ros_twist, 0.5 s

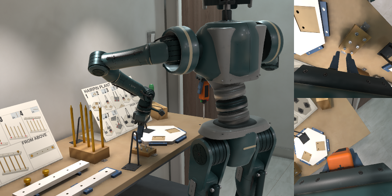R 425 -173 220, 32 2 -95, 7 -100 0, 42. L 353 248 73, 13 15 -98, -74 68 0, 22. Base. Camera -1093 924 647, 87 -43 -24, -46 -89 -4

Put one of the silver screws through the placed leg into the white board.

right_twist: {linear: {x: 0.000, y: 0.000, z: 0.000}, angular: {x: 0.00, y: 0.00, z: 0.00}}
right_gripper: {position: 0.032}
left_twist: {linear: {x: -0.001, y: 0.002, z: -0.022}, angular: {x: 0.00, y: 0.00, z: 0.00}}
left_gripper: {position: 0.022}
cmd_vel: {linear: {x: 0.000, y: 0.000}, angular: {z: 0.000}}
